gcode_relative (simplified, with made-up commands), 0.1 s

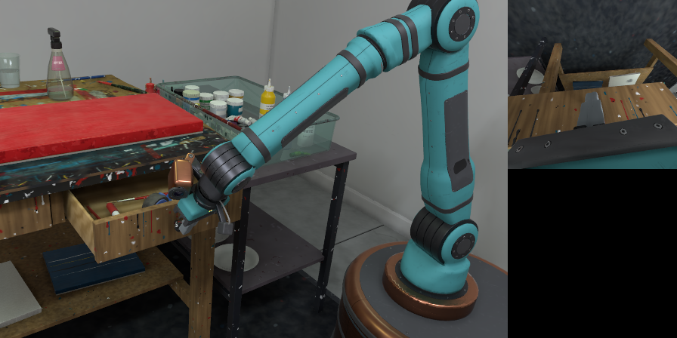R 712 293 42, 44 -29 -85, 55 84 0, 0. Camera 476 1204 621, 9 -91 -41, -99 -14 8

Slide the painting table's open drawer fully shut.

G91 G1 X13.6 Y-13.3 Z0.0
